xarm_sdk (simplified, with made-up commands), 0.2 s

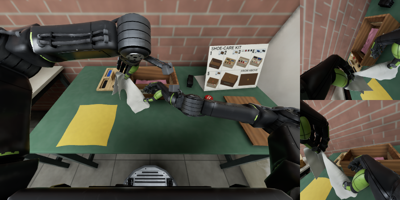R 447 19 171, 11 84 -53, 98 -1 18, 44, tips 15 17 125, 21 76 126, 4 76 126, -13 77 121, -28 78 109. L 448 95 281, 11 48 -87, -99 17 -3, 0, tips 16 -40 123, 21 -55 125, 4 -53 125, -12 -49 121, -27 -51 109. Base. Head 0 49. Camera 101 -1 526, 66 0 -75, 0 -100 0
right.set_servo_cartesian([446.6, 19.2, 170.8, 161.6, -56.0, 104.5])
right.set_gripper_position(389)
right.move_thumb(14.7, 17.3, 125.0)
right.move_index(21.1, 75.9, 125.6)
right.move_middle(3.8, 76.5, 125.6)
right.move_ring(-12.7, 76.8, 121.3)
right.move_little(-27.8, 78.4, 109.1)
left.set_servo_cartesian([447.9, 94.6, 280.8, -177.8, 29.7, -98.5])
left.set_gripper_position(0)
left.move_thumb(15.7, -40.2, 123.0)
left.move_index(21.2, -54.6, 125.2)
left.move_middle(4.3, -52.9, 124.9)
left.move_ring(-12.2, -48.6, 121.4)
left.move_little(-27.2, -51.2, 109.4)
base.move(0.0, 0.0, 0.0)
head.move(0.1, 48.8)

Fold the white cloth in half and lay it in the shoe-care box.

right.set_servo_cartesian([446.5, 19.1, 170.9, 161.6, -56.0, 104.6])
right.set_gripper_position(391)
right.move_thumb(14.8, 17.0, 125.0)
right.move_index(21.0, 76.0, 125.5)
right.move_middle(3.9, 76.2, 125.5)
right.move_ring(-12.6, 77.1, 121.3)
right.move_little(-27.7, 78.6, 109.0)
left.move_thumb(16.5, -53.5, 117.8)
left.move_index(20.5, -45.9, 122.0)
left.move_middle(4.4, -49.8, 123.6)
left.move_ring(-12.2, -48.5, 121.4)
left.move_little(-27.1, -51.1, 109.4)
base.move(0.0, -0.1, 0.0)
